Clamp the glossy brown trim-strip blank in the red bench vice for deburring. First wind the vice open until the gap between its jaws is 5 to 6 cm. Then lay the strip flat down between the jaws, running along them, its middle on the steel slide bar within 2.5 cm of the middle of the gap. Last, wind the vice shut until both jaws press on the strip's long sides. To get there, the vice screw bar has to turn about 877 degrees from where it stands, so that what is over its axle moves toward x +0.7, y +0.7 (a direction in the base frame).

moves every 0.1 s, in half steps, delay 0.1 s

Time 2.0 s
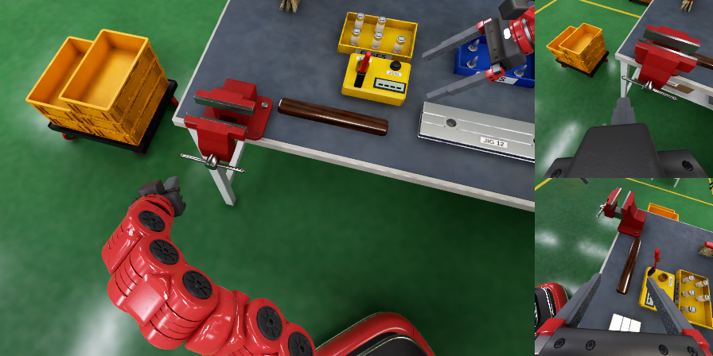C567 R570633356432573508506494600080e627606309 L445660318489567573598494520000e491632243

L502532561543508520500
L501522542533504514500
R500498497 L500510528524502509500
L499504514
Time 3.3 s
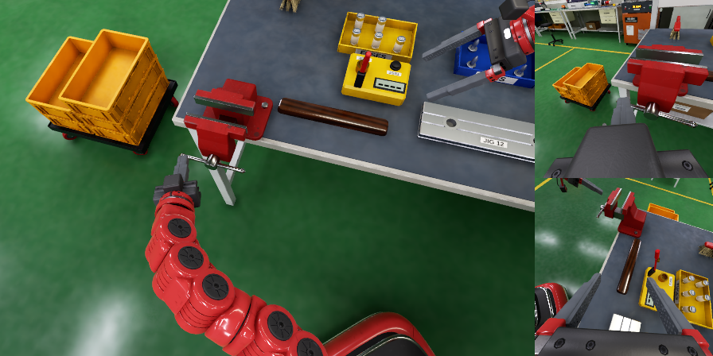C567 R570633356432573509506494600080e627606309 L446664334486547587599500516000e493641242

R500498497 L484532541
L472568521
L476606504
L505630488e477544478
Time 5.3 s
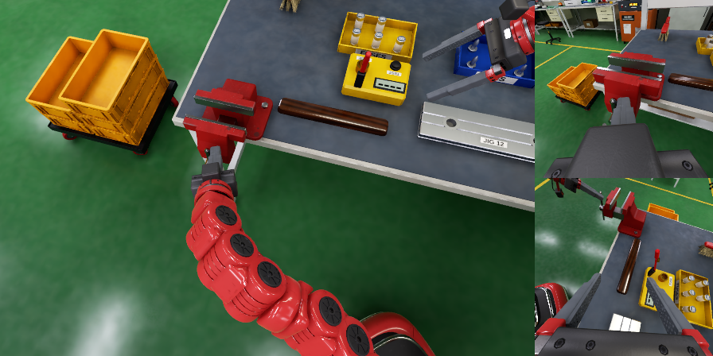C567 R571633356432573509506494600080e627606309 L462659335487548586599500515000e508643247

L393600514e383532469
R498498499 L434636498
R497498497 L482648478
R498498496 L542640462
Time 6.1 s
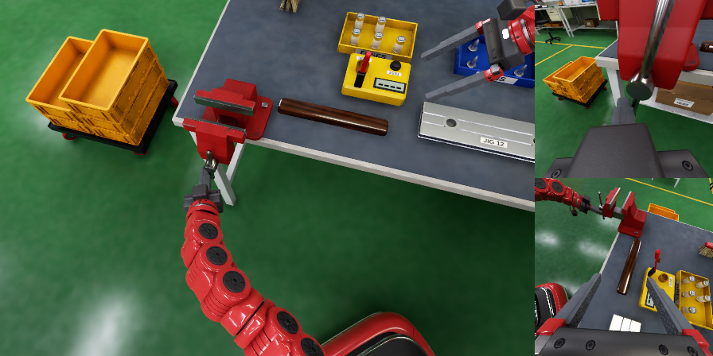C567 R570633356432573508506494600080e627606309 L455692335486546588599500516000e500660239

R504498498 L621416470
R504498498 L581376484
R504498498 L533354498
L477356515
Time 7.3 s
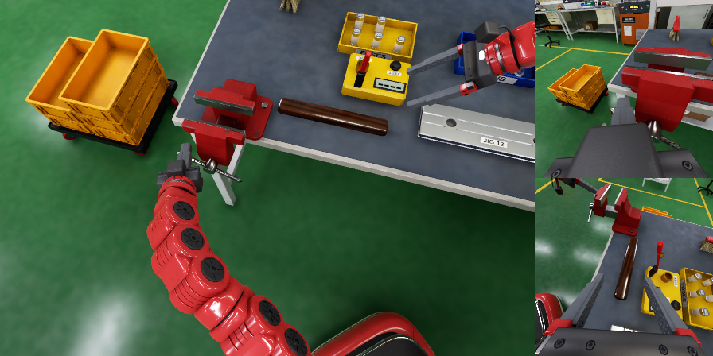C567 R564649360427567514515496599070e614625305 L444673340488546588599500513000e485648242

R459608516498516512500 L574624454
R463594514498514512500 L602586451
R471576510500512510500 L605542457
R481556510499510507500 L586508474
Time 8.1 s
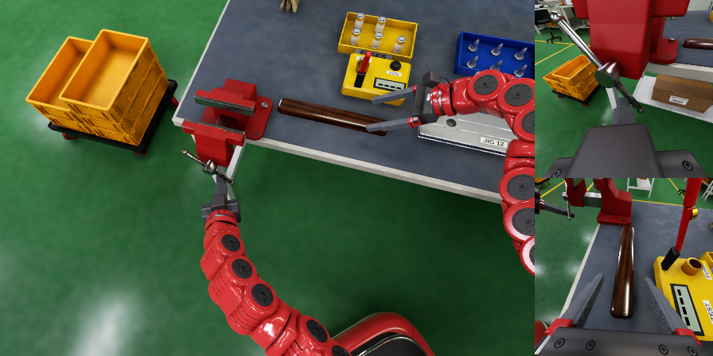C567 R555675364423560521527500596070e608641300 L463691330485547587599500517000e509664237

hold
L507502501
hold
hold
R500496497 L507500501
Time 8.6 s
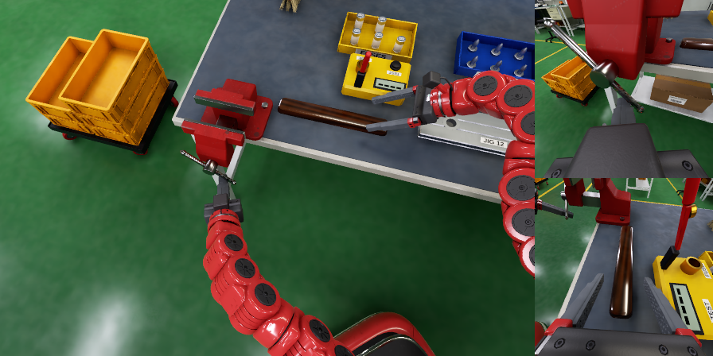C567 R555675364423560522527500596070e609642300 L464692331486547587599500516000e510664237

R500494497
hold
hold
hold
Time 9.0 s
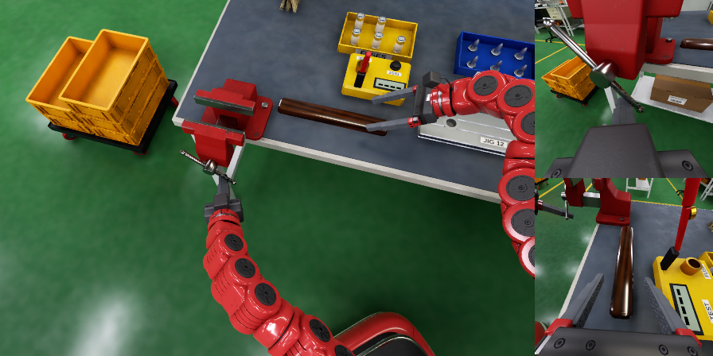C567 R555675364423560522527500596070e608641300 L464692331486547587599500516000e510664237

R497520500
R492540501500502500500
R490550502
R490544500
R494530501
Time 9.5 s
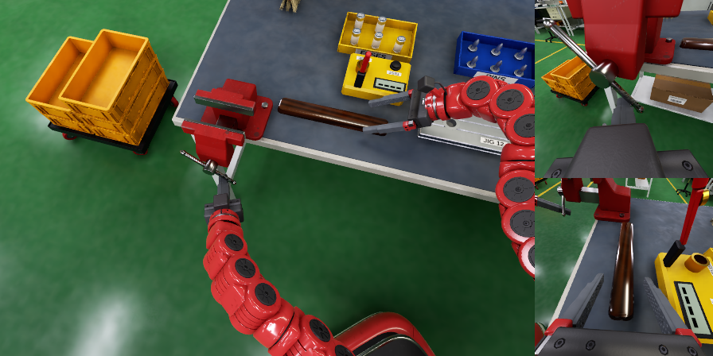C567 R553680364423560522528500596070e608644300 L464692331486547587599500516000e510664237

R499518502
hold
R500502497
hold
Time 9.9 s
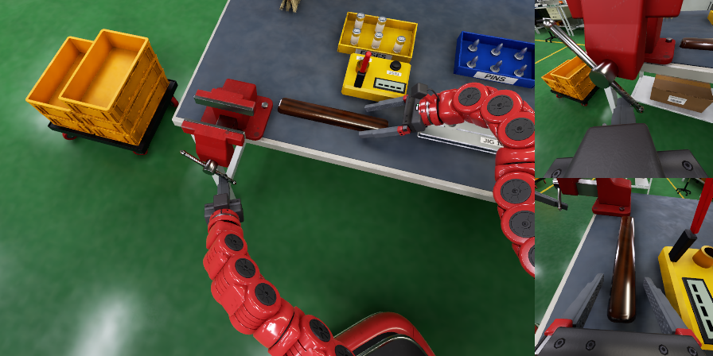C567 R553685365423560523528500596070e609646300 L464692331486547587599500516000e510664237

R500498497500500500460
R501498498500500500460
R501498498500500500460
R501498498500500500460
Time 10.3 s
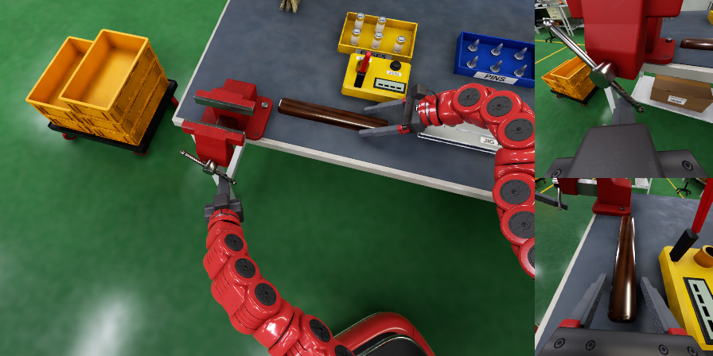C567 R552685365423560523528500596045e609646300 L464692331486547587599500516000e510664237

R501498498500500500490
R501496498500500500490
R501496498500500500490
hold
R498498499
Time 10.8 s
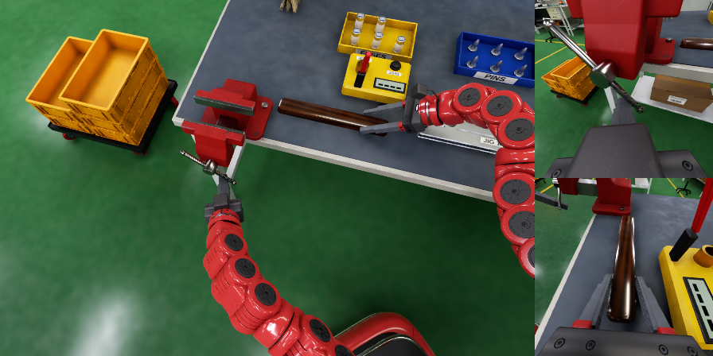C567 R553685365424560523528500596042e609646300 L464692331486547587599500516000e510664237

hold
hold
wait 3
R496474499
R489448501
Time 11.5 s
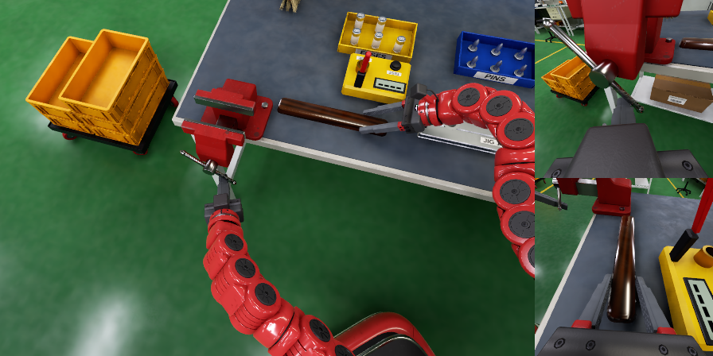C567 R552684365424560523528500596042e608646300 L464692331486547587599500516000e510664237

R478412505
R471390507
R461378504
R450380498e473438524
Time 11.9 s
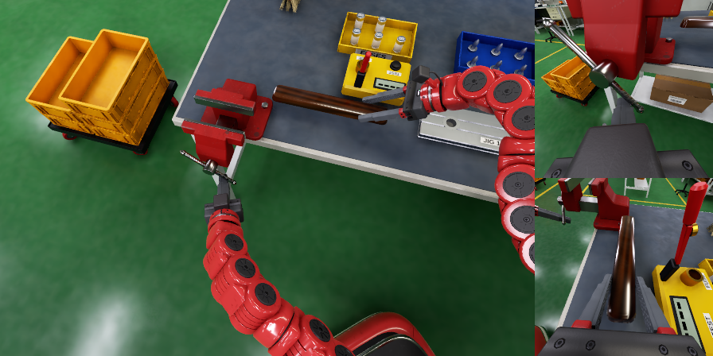C567 R548670366424561523528500596042e606639301 L464692331486547587599500516000e510664237

R435388494e462448521
R421396489
R407414481
R395430473e432466501
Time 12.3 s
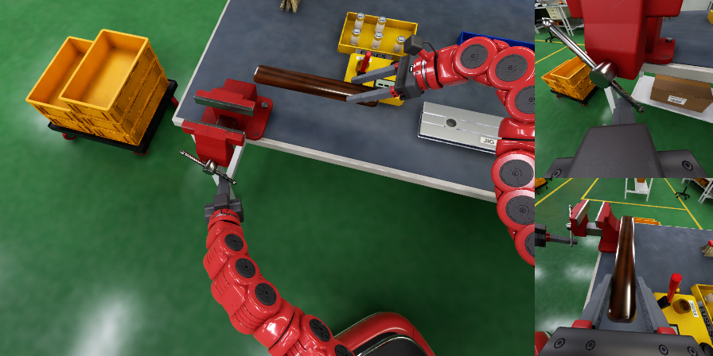C567 R537651365424561522528500596042e600629304 L464692331486547587599500516000e510664237

R386454466
R380470464
R378490460e420494481
R378502457e422500475
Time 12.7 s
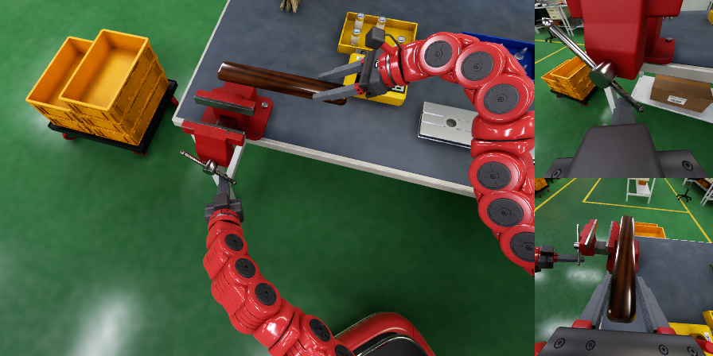C567 R517644360424561522528500596042e588624303 L464692331486547587599500516000e510664237

R379512455e425504475
R382514455502500501500
R398512460
R416512467
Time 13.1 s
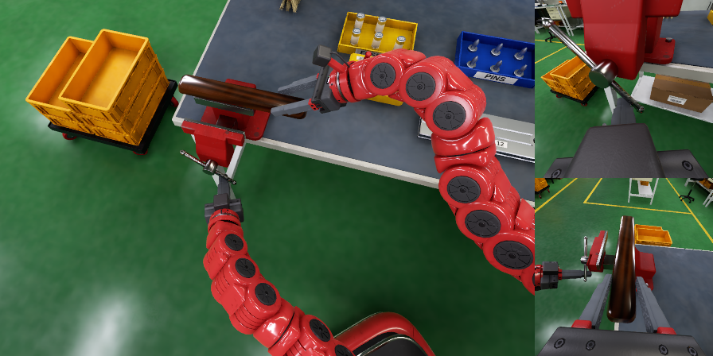C567 R494646352424561522528500596042e572623298 L464692331486547587599500516000e510664237

R439508476
R459504484
hold
R494498495
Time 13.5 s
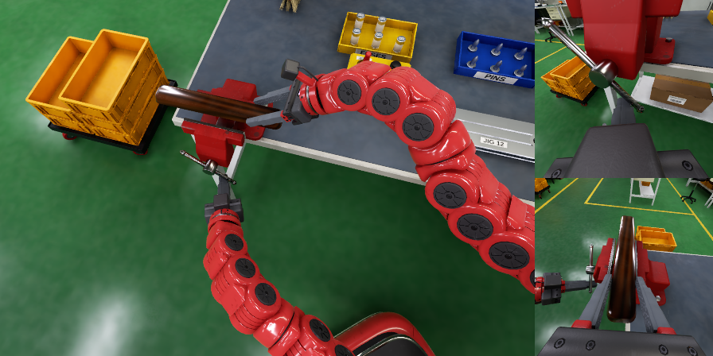C567 R485648348424561522528500596042e568622297 L464692331486547587599500516000e510664237

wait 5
R503496500
hold
hold
R503510497
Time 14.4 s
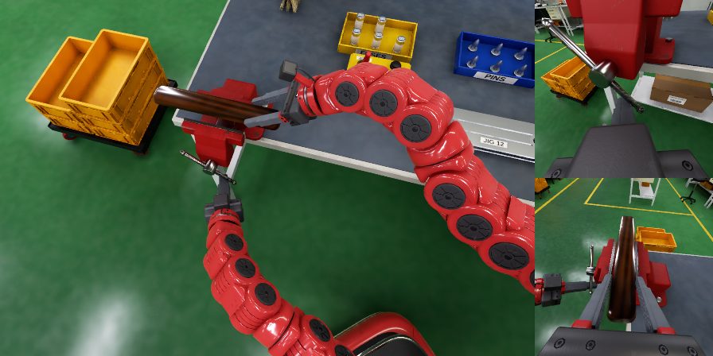C567 R484648348424561522528500596042e568622297 L464692331486547587599500516000e510664237

R504524495
R502546494
R503560497
R501570498
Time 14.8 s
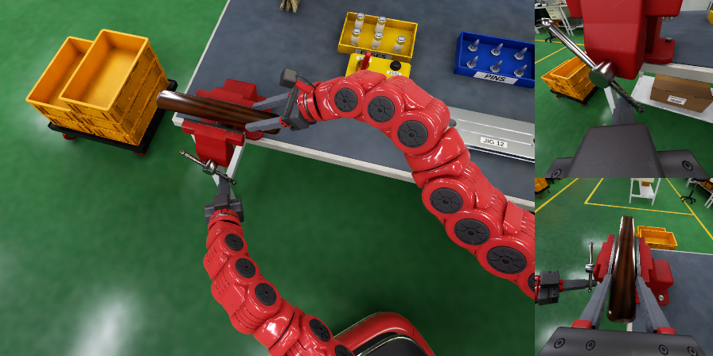C567 R485653348423560522528500596042e568625296 L464692331486547587599500516000e510664237

R503572497
R503562497
R501550498
R501534498
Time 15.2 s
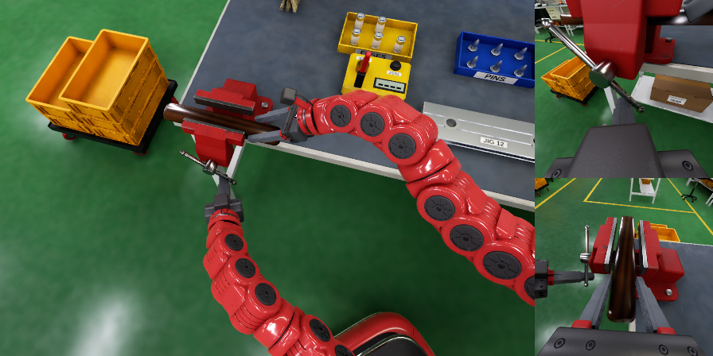C567 R485665348423560522528500596042e568632294 L464692331486547587599500516000e510664237

R501520498
R503506500
R503500500
hold
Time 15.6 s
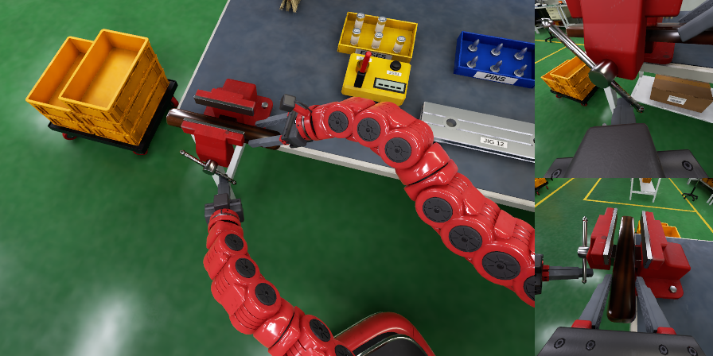C567 R485669348424561522528500596042e569634294 L464692331486547587599500516000e510664237

hold
R501496498500500500528 L490504502
L474508507
L450508513
R503496497 L435500516
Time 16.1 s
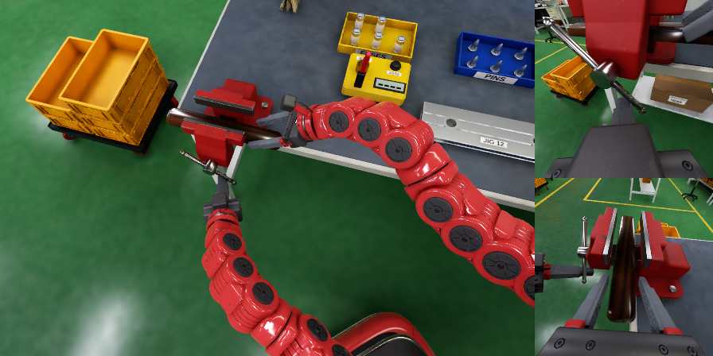C567 R485669348424560522528500596059e569634294 L462692332486547587599500516000e508664237

R509488495 L425478519
R523474491 L426462517500500500500
R541454485 L435444516
R559438479 L447434511
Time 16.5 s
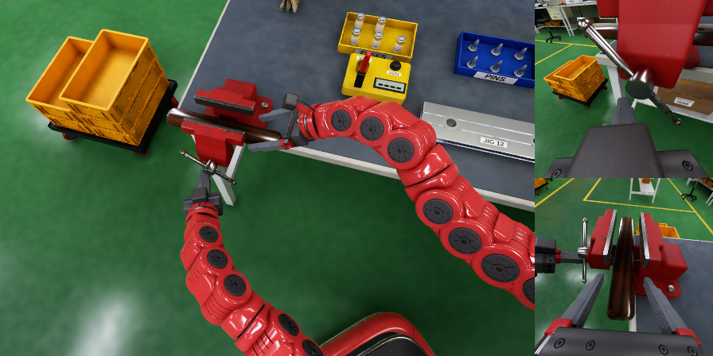C567 R486667348424560523528500596070e569634293 L450691335486547587599500516000e495659239

R573428477 L465422508
R576428477 L480420502
R567434478 L494424501
R554444482 L506436499
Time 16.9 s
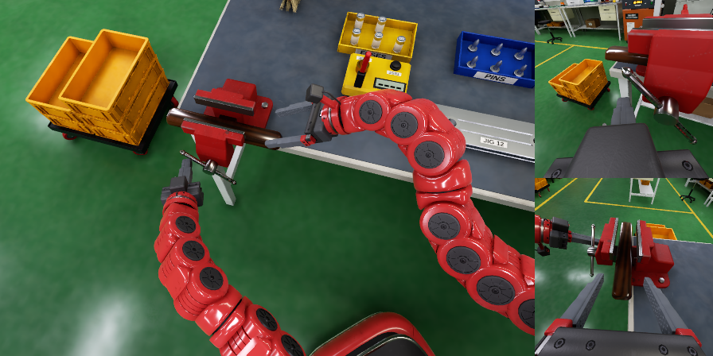C567 R499655344423560523528500596070e568632285 L442677337486547587599500516000e487650241

R538460485 L510452498
R528472492 L510468498
R515486491 L507482498
R508490496500500500500 L504490498
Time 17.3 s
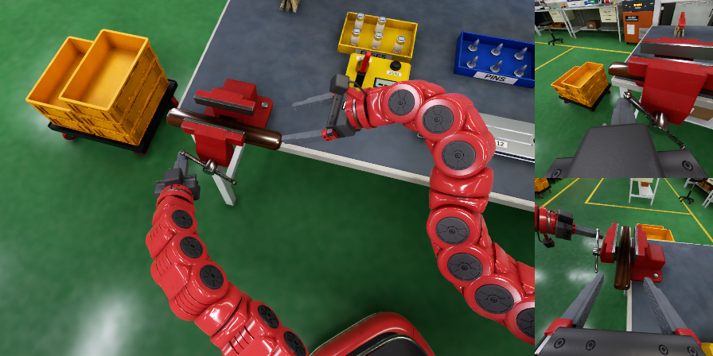C567 R505648342423560522528500596070e569630284 L444670337486547587599500516000e488648242

hold
hold
hold
L517468496
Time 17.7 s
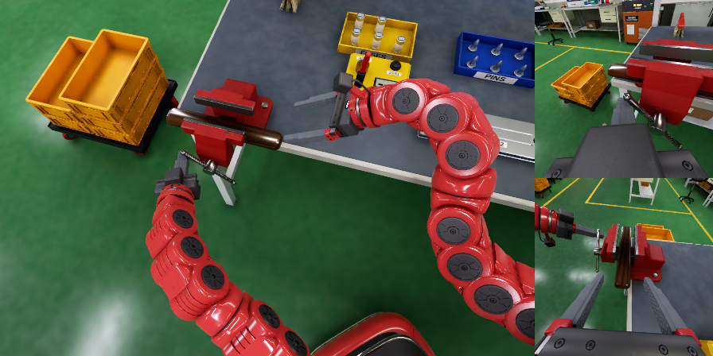C567 R506647342423560522528500596070e569630284 L444670336486547587599500516000e488648242

L536442491
L579426482e577488517
L618436473
L643478467
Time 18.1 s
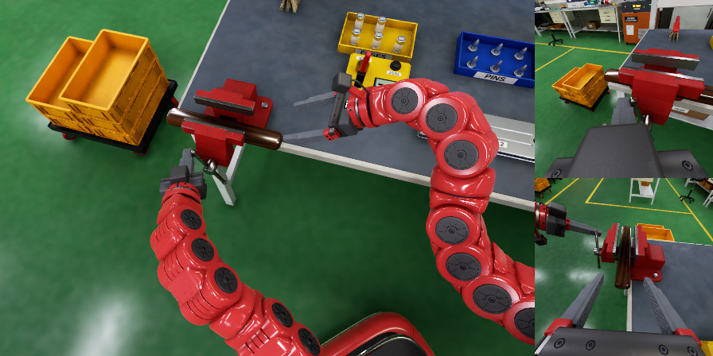C567 R505648342423560522528500596070e569630284 L451662333486548587599500516000e494648243

L649532470
L624600475
L581644486
R501498498 L522656505
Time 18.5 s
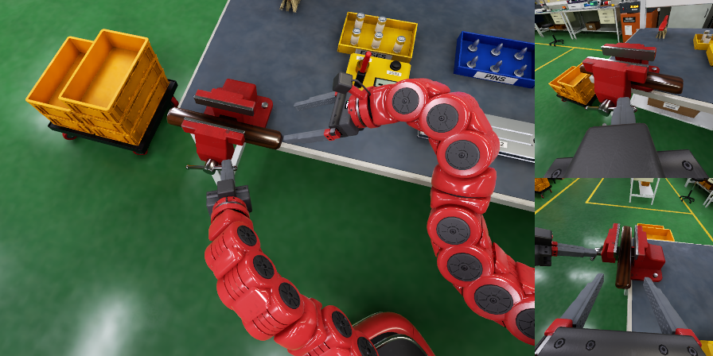C567 R506647342423560522528500596070e569630284 L472669328484546587598501518000e517654241

L462654518
L405620528
L364572533
R498498499 L348502531
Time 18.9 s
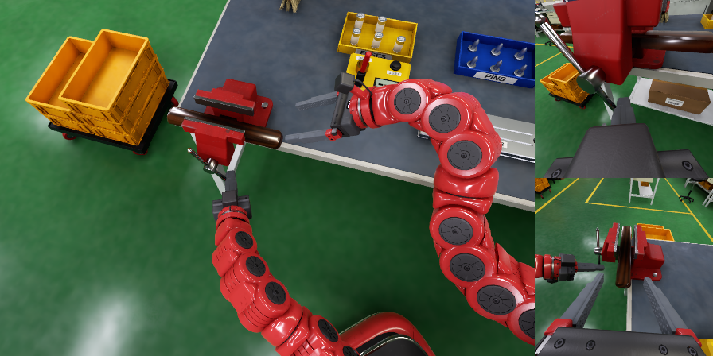C567 R506648342423560523528500596070e569630284 L466691334486545588599500515000e513665237

Re503500505 L353436525e346420527
Re503500505 L386378513e390416524
L438340503
L509338492
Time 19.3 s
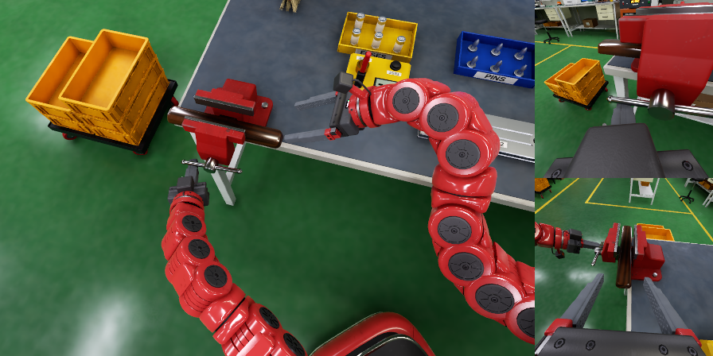C567 R506648342423560522528500596070e569630284 L444682338488548587599499514000e488655241

Re505504509 L572350484502498501500e568460522
R506494499 L622398474e611486516
L649456467e640516503
L650516468e645548487
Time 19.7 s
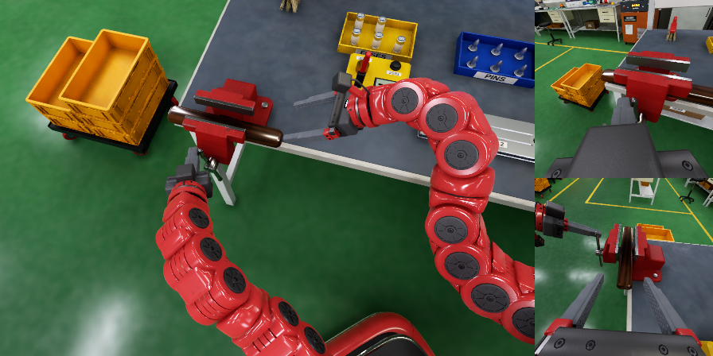C567 R505647342423560522528500596070e569630285 L458659333485547587599501516000e502649244

R503500497 L638588471e632576466
L594634484
L536660501
L477658515
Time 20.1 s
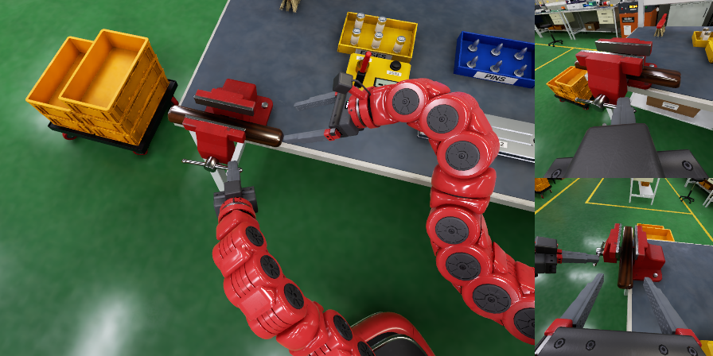C567 R506647342423560522528500596070e569630285 L474673330485546588599501517000e518658240

L419632526
L372582533e352496508
R498498499 L346514534
L347448530
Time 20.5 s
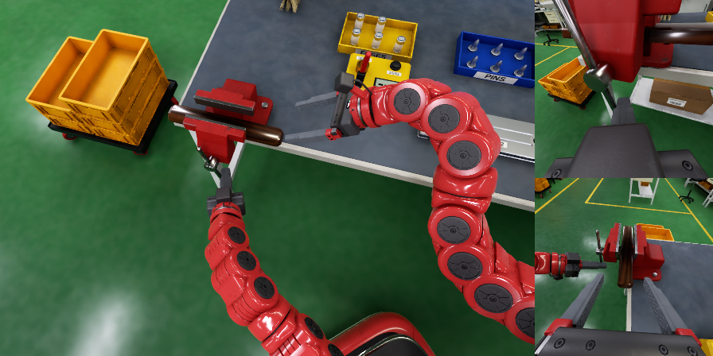C567 R506648342423560523528500596070e569631285 L462693337487546588599500514000e507666238

R500496497 L372382517
L425348503
L497344495
L549354488
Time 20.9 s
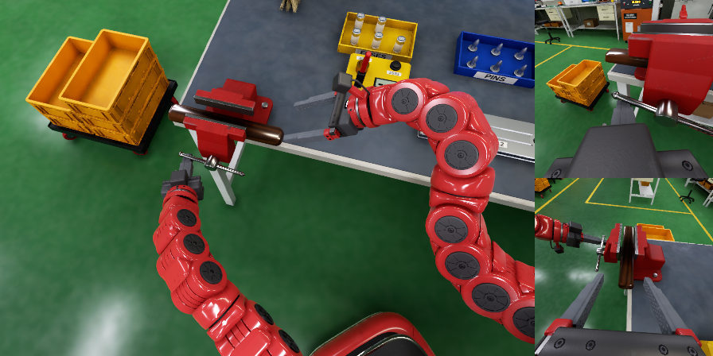C567 R505648342423560522528500596070e569630285 L443673339487547587599500515000e485650242

L603392478
R504498498 L636434470
L650490468
R503496497 L649552470
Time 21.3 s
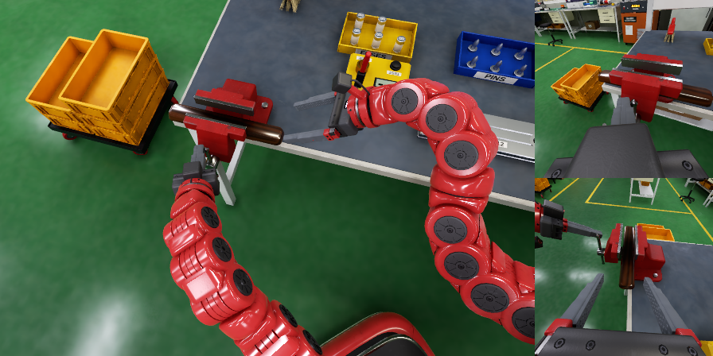C567 R505648342423560522528500596070e569630285 L462659334485547587599501516000e501652242

L614616477
L567652491
L506656508
L449650518
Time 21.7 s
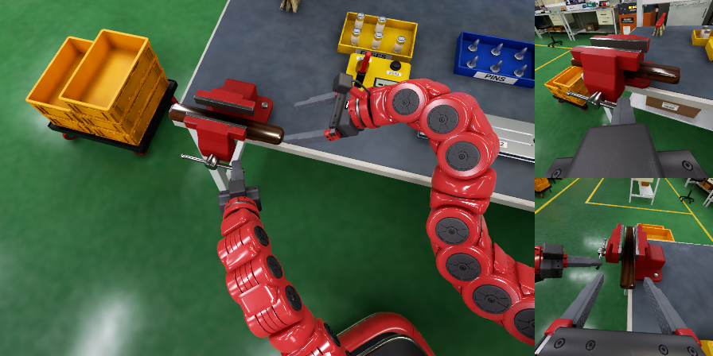C567 R506647341423560523528500596070e569630285 L475680332485545588599501516000e514666235

L395606528
R500498500 L360554533
L348490531
L360424525
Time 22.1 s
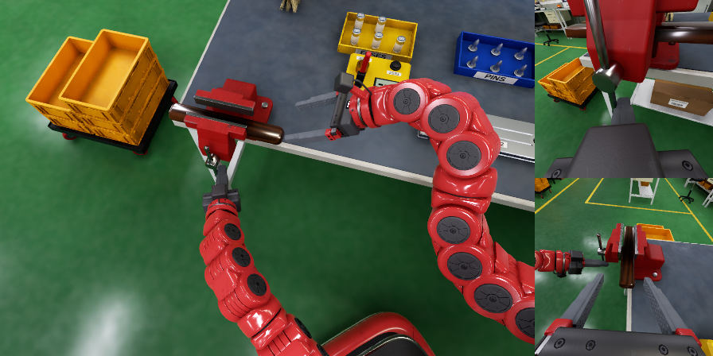C567 R506648342423560523528500596070e569631285 L459693339488545588599500514000e501666237

L398372515
L452338502
L518338491
R503496497 L576362480
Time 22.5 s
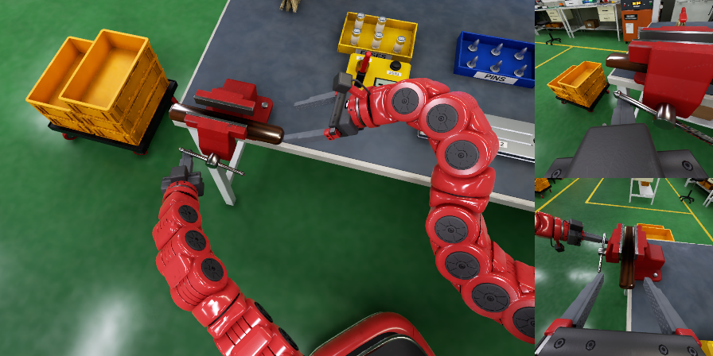C567 R505648342423560522528500596070e569630285 L445670340486547587599500515000e485650243

L619406471
L646466464
R504496498 L652522467
L632590471
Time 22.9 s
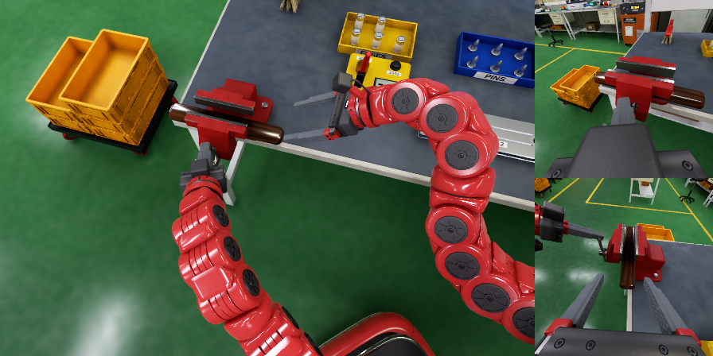C567 R506648342423560522528500596070e569630285 L462660335485547587599501516000e496651242

L592636482
L533660501
L473658514
L418630524
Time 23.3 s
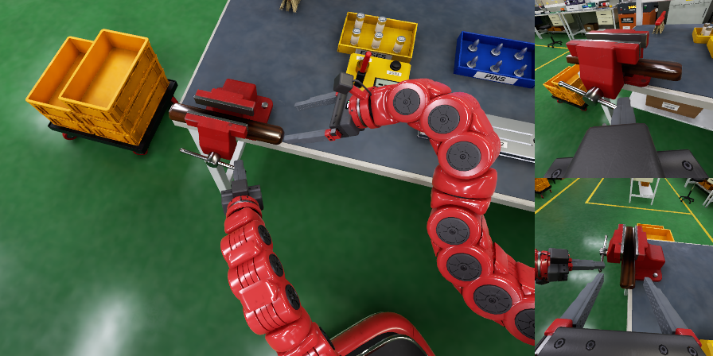C567 R506647341423560523528500596070e569630285 L475680334485545588599501516000e511665234

L379586528
R498498499 L359522530
L355460529
L379398522
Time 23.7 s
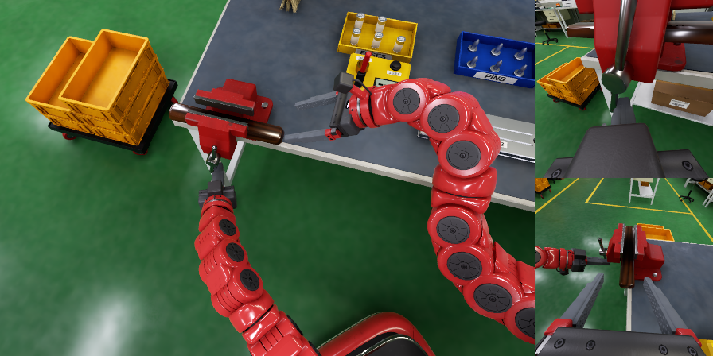C567 R506648342423560523528500596070e569631285 L454691342488546588599499514000e492660241

L416352511
L481342498
L534346489
R503496497 L592380480
